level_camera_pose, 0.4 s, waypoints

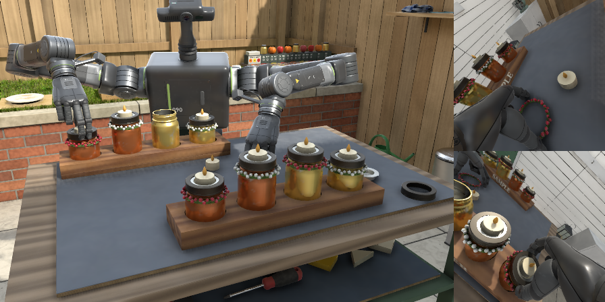R -376 313 962, 1 100 -2, 51 -2 -86, 70, tips 15 4 124, 24 89 125, 6 89 125, -10 41 65, -22 39 59. L 76 408 940, -1 100 -2, 37 2 93, 96, tips 15 12 123, 24 -106 124, 6 -107 125, -10 -40 67, -21 -39 60. Base. Camera 1290, 0 36 93, 100 0 0
R406578490501600498551498414070t500500500i500500500m500500500r500500500l500500500 L519602485499600498537502593096t500500500i500500500m500500500r500500500l500500500 B500500500

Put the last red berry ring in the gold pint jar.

R406579491501600498551498414052t502535495i499481499m500483497r500500495l501500497 Lt501500500m500500501
